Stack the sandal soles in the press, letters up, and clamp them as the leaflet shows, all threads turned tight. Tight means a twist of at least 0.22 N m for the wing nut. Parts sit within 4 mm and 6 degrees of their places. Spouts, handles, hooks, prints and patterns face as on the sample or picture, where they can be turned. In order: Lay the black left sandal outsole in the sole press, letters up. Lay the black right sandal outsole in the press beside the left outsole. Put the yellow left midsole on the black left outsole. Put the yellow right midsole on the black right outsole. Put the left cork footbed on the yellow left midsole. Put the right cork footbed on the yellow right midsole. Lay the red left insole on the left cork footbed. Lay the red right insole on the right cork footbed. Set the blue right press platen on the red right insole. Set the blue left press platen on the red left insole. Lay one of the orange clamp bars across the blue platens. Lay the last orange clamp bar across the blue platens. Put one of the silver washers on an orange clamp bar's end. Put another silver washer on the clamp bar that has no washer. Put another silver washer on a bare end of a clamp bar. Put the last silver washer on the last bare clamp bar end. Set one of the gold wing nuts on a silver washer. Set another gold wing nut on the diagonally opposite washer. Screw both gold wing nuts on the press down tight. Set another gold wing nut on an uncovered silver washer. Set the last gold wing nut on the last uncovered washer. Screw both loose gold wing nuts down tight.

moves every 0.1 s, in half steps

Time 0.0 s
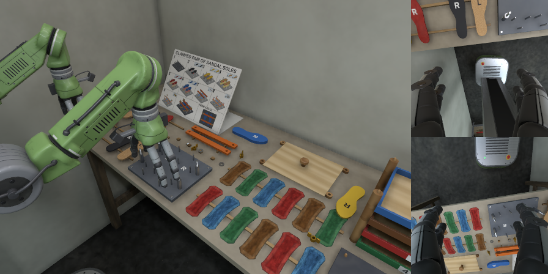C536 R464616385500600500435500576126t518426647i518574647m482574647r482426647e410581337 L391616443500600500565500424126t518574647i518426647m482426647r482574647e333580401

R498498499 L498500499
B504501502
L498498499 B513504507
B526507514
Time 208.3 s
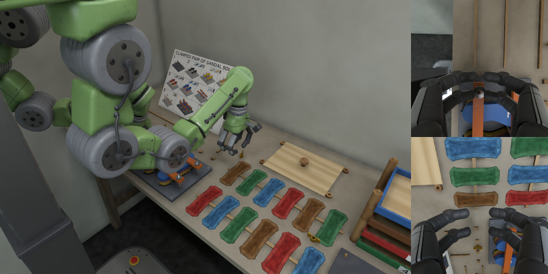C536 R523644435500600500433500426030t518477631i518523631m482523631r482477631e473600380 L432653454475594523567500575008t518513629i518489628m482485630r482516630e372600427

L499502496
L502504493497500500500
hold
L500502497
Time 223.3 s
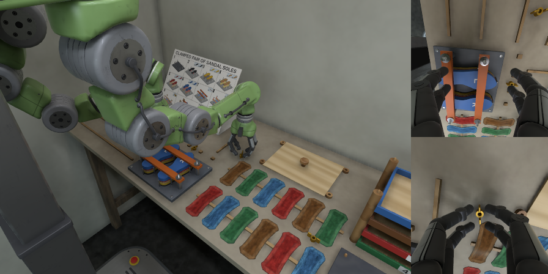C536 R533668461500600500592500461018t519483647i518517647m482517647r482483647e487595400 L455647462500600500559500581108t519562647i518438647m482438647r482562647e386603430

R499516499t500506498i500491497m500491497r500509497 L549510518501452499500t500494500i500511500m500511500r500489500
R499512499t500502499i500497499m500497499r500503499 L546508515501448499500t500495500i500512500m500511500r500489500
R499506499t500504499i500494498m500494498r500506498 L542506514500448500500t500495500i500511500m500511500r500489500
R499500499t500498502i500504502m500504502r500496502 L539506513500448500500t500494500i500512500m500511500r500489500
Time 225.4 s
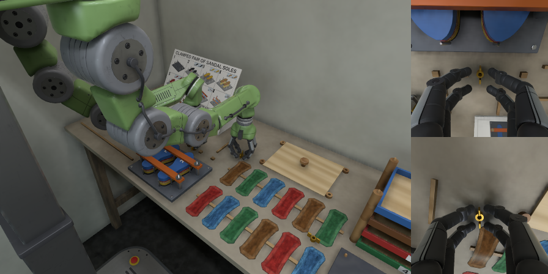C536 R533671461500600500592500461015t519485647i518515647m482515647r482485647e487596400 L486665473500600501426500567028t519522646i518478646m482478646r482522646e415610442

hold
hold
L497498500
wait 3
R499500499t500505500i500494500m500495500r500506500 L497506500t500496500i500504500m500505500r500495500
L500516500497500500500
Rt500505500i500494500m500494500 L500520500t500496500i500504500
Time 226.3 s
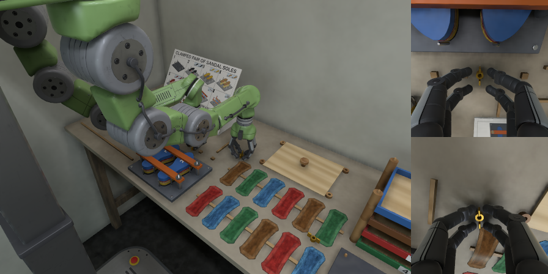C536 R533671461500600500592500461008t519488647i518512647m482513647r482488647e487596400 L486667473500600500426500567023t519519646i518480646m482481647r482519647e415610442

Rt500505500i500494500m500494500r500506500 L500518500t500496500i500505500m500505500r500495500
Rt500505500i500494500m500494500r500506500 L497514500t500496500m500505500r500495500
Rt500505500m500494500 L499510499t500496500i500504500r500495500
Rt500506497i500490495m500491495r500509495 L499506499t500496500i500505500m500505500r500495500
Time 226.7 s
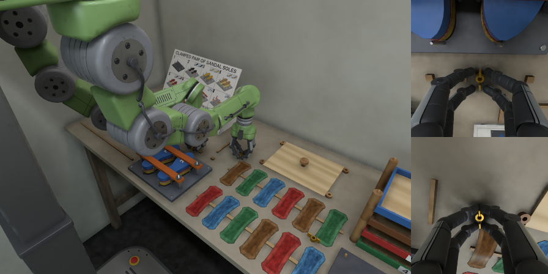C536 R533671461500600500592500461001t519492648i518508648m482509648r482492648e487596400 L486670473500600499426500567014t519514646i518485646m482486647r482514647e415610443

Rt500512493i500481489m500482490r500518490 Lt500496500m500505500r500495500
Rt500517490i500474484m500475485r500525485 Lt500496500i500505500m500505500r500495500
Rt500516491i500476486m500476486r500524486 Lt500496500i500505500m500505500r500495500
Rm500477487 Lt500496500i500505500m500505500r500495500
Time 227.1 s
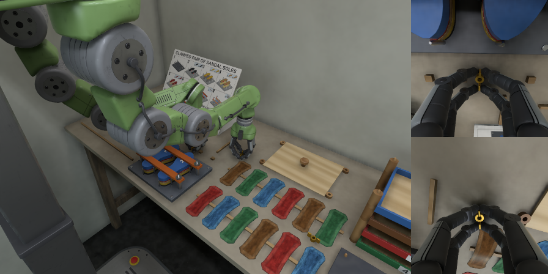C536 R533671461500600500592500461000t519493646i518507646m482507646r482493646e487596400 L486671474500600499426501567004t519510646i518490647m482491647r482509647e415611443

R496494498r500523487 Lt500496500i500505500m500501500r500499500
R489476494 Lt500498499i500504498m500505498r500495498
R480454486500502500500 Lt500492496i500513494m500514493r500486493
R452448468500508500500 Lt500486492i500521488m500523487r500477487
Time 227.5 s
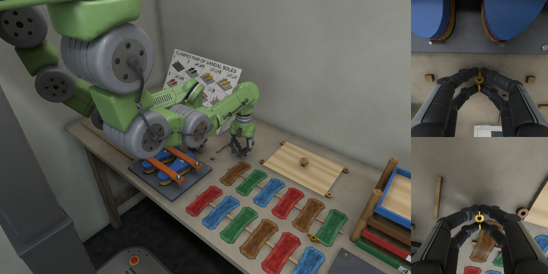C536 R531666459500600500592500461000t519493646i518507647m482507646r482493646e484596398 L486671474500600499426500567000t519508646i518492646m482492647r482508647e415611442

R425450452500514500500 L497494500t500484492i500523487m500525486r500475486
R408456440499518501500 L497472500m500524487
R404460438499520501500 L495446497
R403464437499520501500 L479426489500498500500r500477487
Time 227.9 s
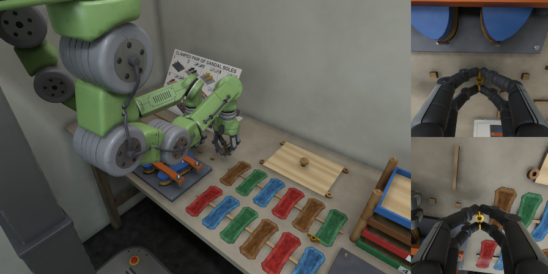C536 R514656448501600501587500450000t519493646i518507647m482507646r482493646e471599383 L486665473500600499426501567000t519507646i518493646m482493646r482506646e415610442

R404464438499520501500 L459420481501496501500
R411468443499518501500 L432434469
R419474449497514503500 L409456458500496500500
R437488460 L398476452499496501500
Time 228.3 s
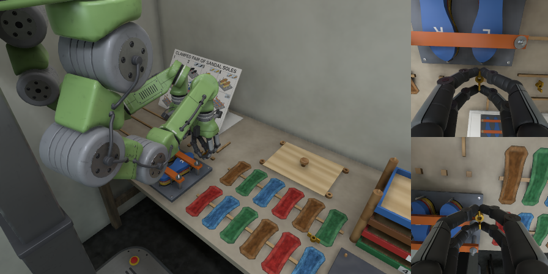C536 R495649436500600501579500439000t519493646i518507647m482507646r482493646e460599368 L472651467501600500424500565000t519507646i518493646m482493646r482506646e404610437

R458500474499502501500 L396486453499496501500
R480504486 L396490453500496503500
L398490455500496503500
L405492457
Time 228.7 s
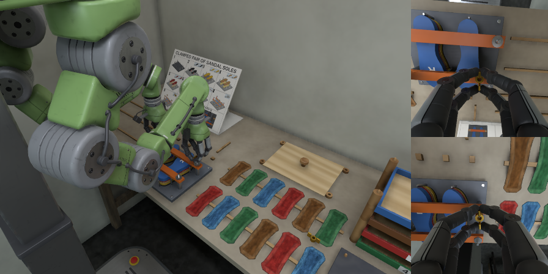C536 R490649432500600500579500439000t519493646i518507647m482507646r482493646e458599363 L450648457501600500422501563000t519507646i518493646m482493646r482506646e383611428

L416496460499498501500
R499500499 L436506471
L457514479
L479510489
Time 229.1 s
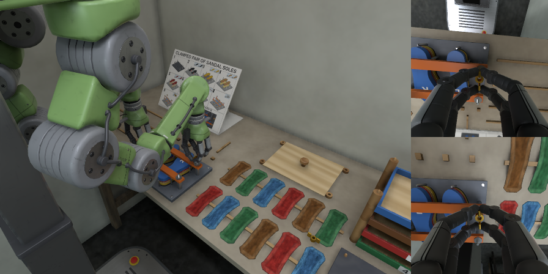C536 R490649432500600500579500439000t519493646i518507647m482507646r482493646e458599363 L436649451501600500422501562000t519507646i518493646m482493646r482506646e369610422

L493504495500500503500
hold
hold
Le492480497
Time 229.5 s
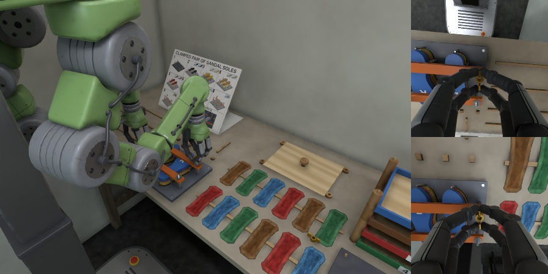C536 R490650432500600500579500439000t519493646i518507646m482507646r482493646e458599363 L436649451500600500422500562000t519507646i518493646m482493646r482506646e368610422

hold
R499500499500502500500 L500500500
R499504501 L501506501
R499506501499502499500 L501506501500502500500
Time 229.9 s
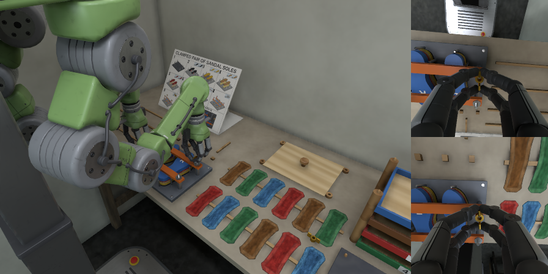C536 R490650432500600500578500438000t519493646i518507646m482507646r482493646e458599363 L435650451500600500422500562000t519507646i518493646m482493646r482506646e368610422

R499504501
R499502499500500500500 L500502500
R499504499 L499504499
R499506499 L499506499
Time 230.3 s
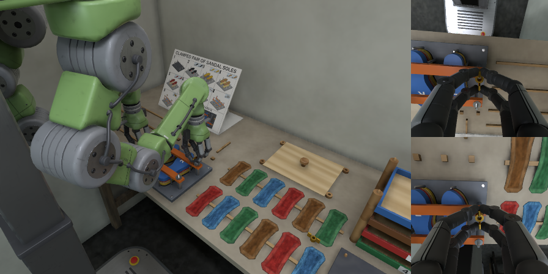C536 R490651433500600500578500438000t519493646i518507647m482507646r482493646e458599363 L436651451500600500422500563000t519507646i518493646m482493646r482506646e368610422

R499508499 L499508499
R499510499 L499510499
R500510500 L499510499
R500506500500524500500 L499508499500524500500
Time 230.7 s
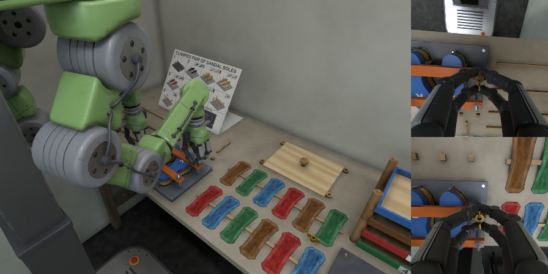C536 R490653433500600500578500438000t519493646i518507647m482507646r482493646e458600363 L436653451500600500422500563000t519507646i518493646m482493646r482506646e368611422

R499502499500566500500 L499504499500566500500
R499500499501594499500 L499500499500596500500
R499500499500604500500 L499500499500606500500
R499500499500606500500 L499500499500608500500
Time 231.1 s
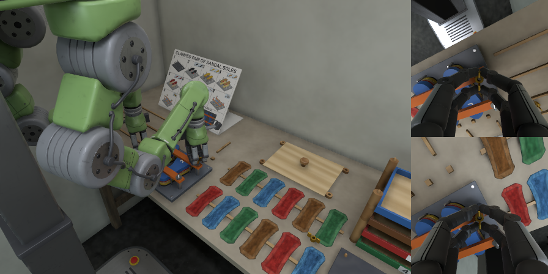C536 R490653433500600500528500404000t519493646i518507646m482507646r482493646e458603363 L436653451500600500472500596000t519507646i518493646m482493646r482506646e368609422

R499500499500606500500 L499500499501608499500
R499500499500606500500 L500500500501608499500
R499500499500606500500 L499500501500608500500
R499500499500604500500 L499500501500608500500
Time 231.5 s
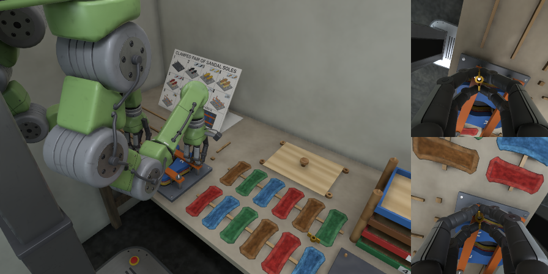C536 R490654432500600500452500412000t519492646i518506646m482507646r482493646e458606364 L436653450500600500549500587000t519506645i518492646m482493646r482506646e367606422

R499500499500604500500 L500500503501608499500
R499500499500606500500 L501500501501608499500
R499500499500606500500 L501500501501608499500e496478498
R499500499499606501500 L500500503500608500500
